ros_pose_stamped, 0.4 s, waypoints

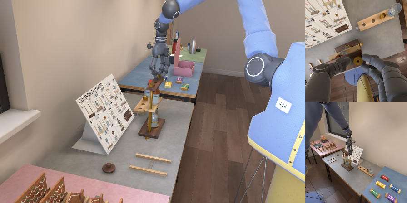R 346 -687 308, 0 0 -100, -92 -39 0, 28, tips 0 -26 177, 15 25 178, -15 24 178. Base. Camera 1035 493 744, -45 -80 -40, -88 47 6
pose: {position: {x: 0.3462, y: -0.6865, z: 0.3082}, orientation: {x: 0.833, y: -0.554, z: -0.002, w: 0.000}}
gripper: {position: 0.0278}
thumb: {thumb_x: 0.0000, thumb_y: -0.0257, thumb_z: 0.1767}
index: {index_x: 0.0152, index_y: 0.0251, index_z: 0.1777}
middle: {middle_x: -0.0152, middle_y: 0.0240, middle_z: 0.1779}
base: {forward: 0.0000, left: 0.0000, turn_left: 0.000}

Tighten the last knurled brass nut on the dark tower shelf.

pose: {position: {x: 0.3440, y: -0.6851, z: 0.3085}, orientation: {x: 0.981, y: -0.193, z: -0.004, w: -0.001}}
gripper: {position: 0.0217}
thumb: {thumb_x: 0.0000, thumb_y: -0.0213, thumb_z: 0.1767}
index: {index_x: 0.0152, index_y: 0.0221, index_z: 0.1777}
middle: {middle_x: -0.0152, middle_y: 0.0201, middle_z: 0.1779}
